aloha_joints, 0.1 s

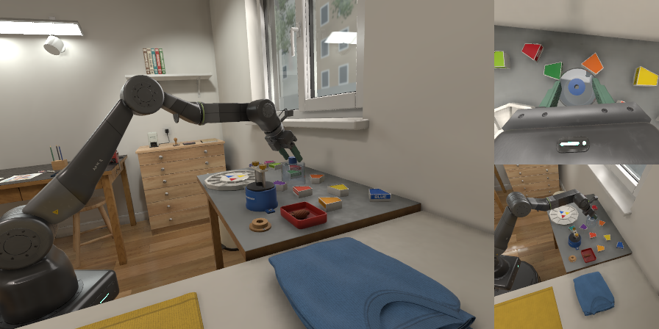R joints -39 52 40 0 52 0, 724 448 104, 46 37 -81, 62 -78 0, 60. Torso joints 245. Camera 652 -452 280, -11 97 -21, 99 10 -8
[-0.675, 0.905, 0.705, -0.002, 0.901, 0.006, 0.55, 0.245]

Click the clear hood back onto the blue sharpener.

[-0.675, 0.907, 0.708, -0.002, 0.896, 0.006, 0.55, 0.245]
